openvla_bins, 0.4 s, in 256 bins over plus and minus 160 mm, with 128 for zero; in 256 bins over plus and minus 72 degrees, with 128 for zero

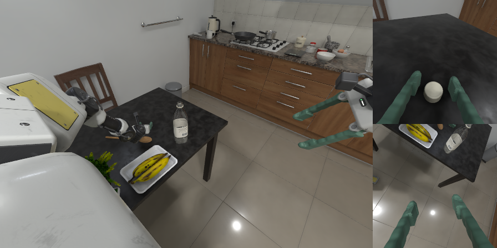R 321 17 445, -32 38 87, 11 -89 43, 70. L -273 5 1093, -4 -19 98, 100 -3 3, 56. Head 42 41. Camera 744, 0 -76 -66

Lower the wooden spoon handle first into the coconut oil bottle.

128 128 128 128 128 128 143 131 121 92 119 124 144 126 128 128
